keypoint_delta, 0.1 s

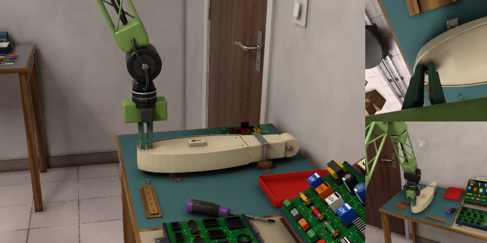R -97 549 1220, 1 100 0, 98 0 20, 10. Base. Camera 1414, 0 36 93, 100 0 0

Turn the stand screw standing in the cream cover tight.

R499499483494500499503500501 B500500501
